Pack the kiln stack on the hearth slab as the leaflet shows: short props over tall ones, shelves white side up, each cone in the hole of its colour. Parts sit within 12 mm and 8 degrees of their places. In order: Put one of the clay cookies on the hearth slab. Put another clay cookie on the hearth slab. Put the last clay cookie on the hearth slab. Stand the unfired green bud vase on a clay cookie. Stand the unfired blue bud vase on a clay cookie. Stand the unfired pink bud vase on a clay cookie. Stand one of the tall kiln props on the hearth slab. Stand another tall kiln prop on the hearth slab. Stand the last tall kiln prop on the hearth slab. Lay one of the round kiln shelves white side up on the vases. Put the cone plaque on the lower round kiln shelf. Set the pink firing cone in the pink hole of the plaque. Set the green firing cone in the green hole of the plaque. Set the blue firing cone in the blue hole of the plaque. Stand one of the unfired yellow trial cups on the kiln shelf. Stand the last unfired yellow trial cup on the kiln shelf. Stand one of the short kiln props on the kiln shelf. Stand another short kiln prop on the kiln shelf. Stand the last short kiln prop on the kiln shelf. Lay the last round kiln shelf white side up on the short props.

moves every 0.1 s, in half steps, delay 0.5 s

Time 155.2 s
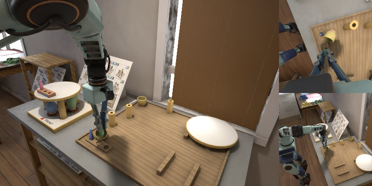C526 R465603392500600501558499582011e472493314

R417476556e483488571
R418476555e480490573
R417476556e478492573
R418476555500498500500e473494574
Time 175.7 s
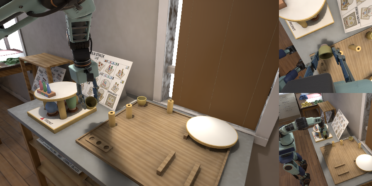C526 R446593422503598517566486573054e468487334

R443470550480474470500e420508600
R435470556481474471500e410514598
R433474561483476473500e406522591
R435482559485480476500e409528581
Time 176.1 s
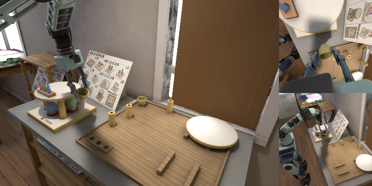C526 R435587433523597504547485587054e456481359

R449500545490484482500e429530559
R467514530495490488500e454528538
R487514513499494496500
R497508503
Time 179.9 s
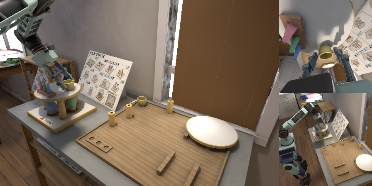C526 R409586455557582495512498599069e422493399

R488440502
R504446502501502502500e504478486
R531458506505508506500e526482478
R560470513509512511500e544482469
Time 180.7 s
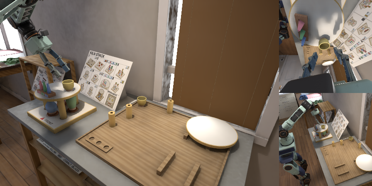C526 R406570456556582495513497599069e419485396

R598488521526528528500e572504443
R599490522528530531500
R596490522528530531500
R599488522530532533500
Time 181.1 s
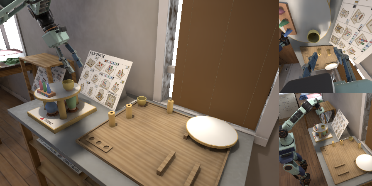C526 R424566460544590498528488595069e431482387

R599488522530532533500e562534446
R599490522530532533500e559544452
R597490523530532533500
R597488523528532531500
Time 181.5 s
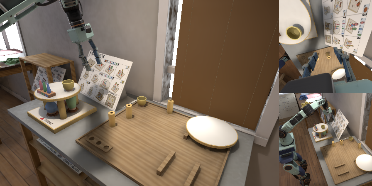C526 R446563465523597509552480583069e447483375

R599486522528530531500
R597488523527528530500
R597488523525528526500
R597490523522526523500
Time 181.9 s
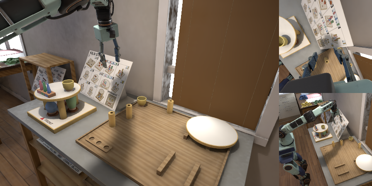C526 R468561469503596527575480563069e460490363

R586502519520520517500
R569520518516516513500
R544548513510514510500
R522574508508510506500e516554492
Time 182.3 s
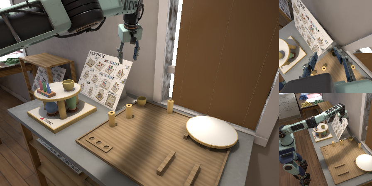C526 R490557474489588547591490540069e468501358

R507588502505504503500
R502594499
R500576500
R500556500
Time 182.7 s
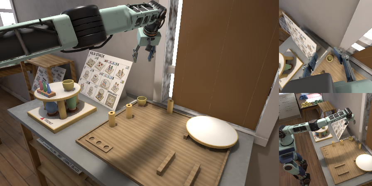C526 R507560478485579560597499526069e468512363

R497532500
R497514500
hold
hold
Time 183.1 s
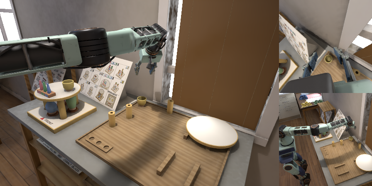C526 R509579479485577562597501523069e471523361

hold
R496520501500502500500
R493544501
R493564501
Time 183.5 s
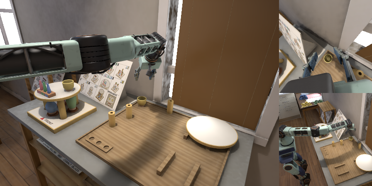C526 R509585479485577562597500523069e471527361

R497574500
R497582500e494550502
R497580500e492552506
R500576500
R500568500
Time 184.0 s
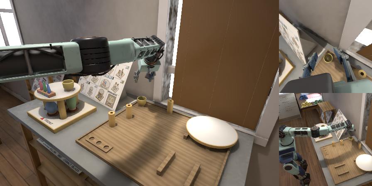C526 R508590479486577562597500522069e472529360

R500554500
R500538500
R502520499
R500508500
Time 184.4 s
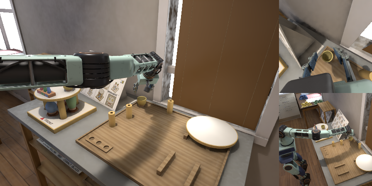C526 R507607479485577563597500522069e471539362

hold
hold
hold
R500500500500500500474
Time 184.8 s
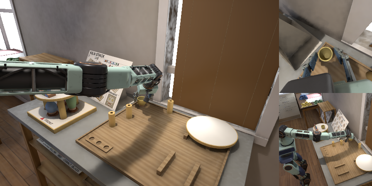C526 R508619479485577563597500522069e468546365

hold
R500500500
hold
hold
hold
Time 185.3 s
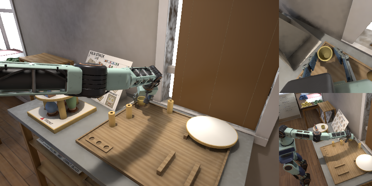C526 R508620479486577563597500522069e468547365

R500498500
R500484500
R500464500
R502440499
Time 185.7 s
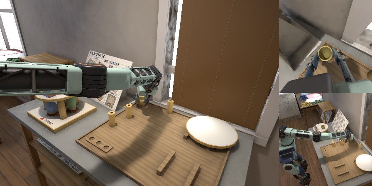C526 R508620479486577563597500522052e468547365

R502420499
R500406500e513450484
R500398500e510448484
R500396500e506446492
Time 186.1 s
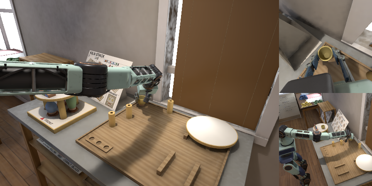C526 R507618479486577563598500522052e468546364

R500396500
R501396502
R501398502
R498398501
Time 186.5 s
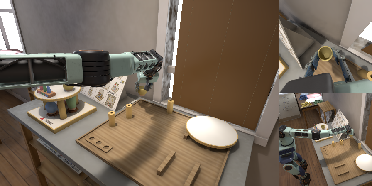C526 R508600479486577563598500522052e471536361

R494398499
R483408498500498500500e493458501
R470420499
R458448496500498500500
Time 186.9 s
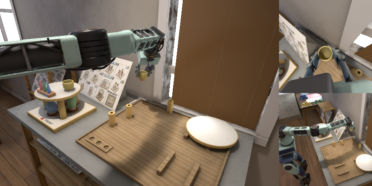C526 R508577479486577563598500522052e472524359

R445472493500496500500
R427492493
R410504492500496503500
R399506491500494503500e507480458
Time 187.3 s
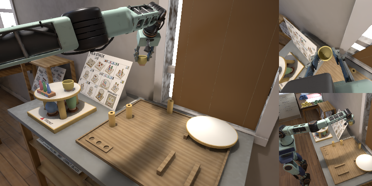C526 R505556479485577562597500523052e470513360

R397506489e503478466
R400506489500494500500e498474476
R399508491e494472484
R399508491498494501500
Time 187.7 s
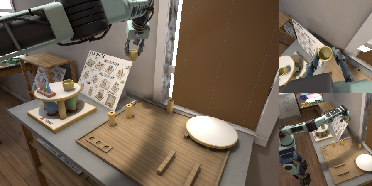C526 R491551477485577562597499524052e471505353

R397508492500494503500
R399508491501494502500
R397508489500494500500
R399506490498494501500e479466512
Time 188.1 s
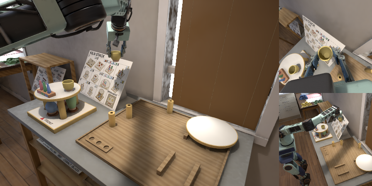C526 R468552475483577562596499528052e472499345

R397506492498496501500e477468516
R399508491500496500500
R401506491500494500500
R401506491
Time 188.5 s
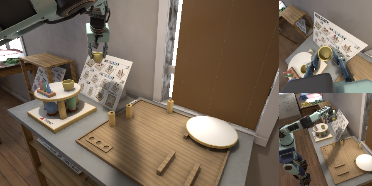C526 R445554473480576561595500531052e469491343

R397508492500496500500
R396510490500496500500
R406514490e447462533
R428530492500498500500e453474534
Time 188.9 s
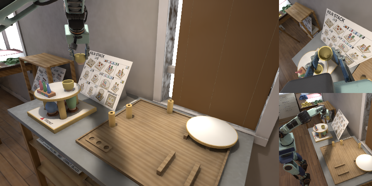C526 R422556471478577560594500535052e463482346

R452548496e455482537
R475570498e456488544
R493584501e444486552
R500576497500498500500e455496545
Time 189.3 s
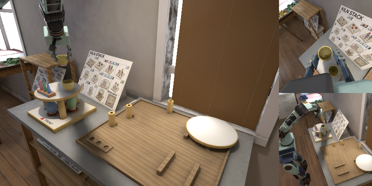C526 R400558469476577560593500537052e452471353

R501556494499498498500e529542525
R503528497e562556506
R505508503e540536498
hold
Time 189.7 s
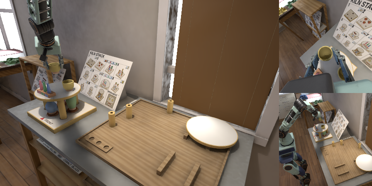C526 R391571469475577559592500538052e441467361

hold
hold
hold
R502512499
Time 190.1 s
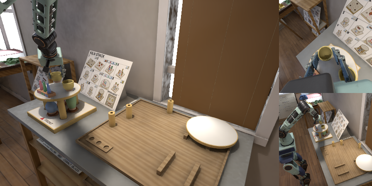C526 R391581468475577559592500539052e443473368

R500522500501502502500
R500524500
R500516500
R497508500
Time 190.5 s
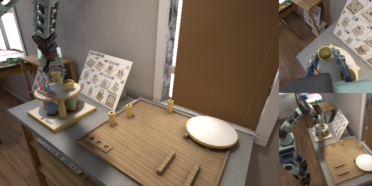C526 R391581468475577559592500539052e445474367

hold
R500500500
hold
hold
